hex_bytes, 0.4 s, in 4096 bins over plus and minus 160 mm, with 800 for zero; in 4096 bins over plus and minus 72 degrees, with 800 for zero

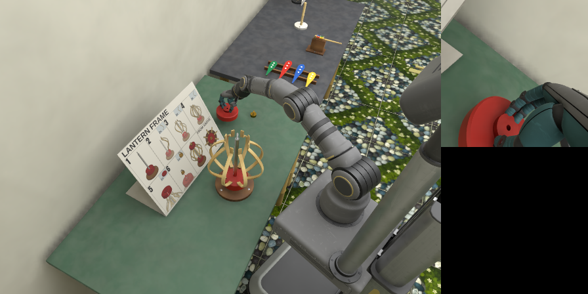R 29 989 1051, 0 100 0, -69 0 72, 27, tips 14 19 104, 21 58 105, 5 58 105. Base. Camera 1066, 0 77 64, 100 0 0

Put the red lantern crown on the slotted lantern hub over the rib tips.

8617A05407717847E0DA7800800800800800800800800800800800800
